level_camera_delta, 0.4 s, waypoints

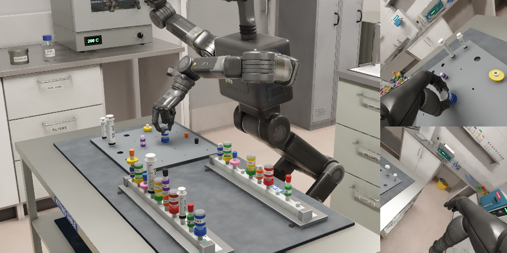R -270 261 2212, 0 100 0, -87 0 -50, 96, tips 15 -12 123, 21 106 124, 4 106 125, -13 107 122, -28 104 102. L -101 610 1715, 0 100 -3, 82 1 58, 15, tips 15 -32 124, 24 -62 125, 6 -61 125, -10 -43 56, -22 -42 51. Base. Camera 1534, -1 33 94, 100 2 0

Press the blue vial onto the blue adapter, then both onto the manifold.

R498500498500500500500 L500500500501500498486t503473489i498512496m499514494r500500500l500500500 B500500500
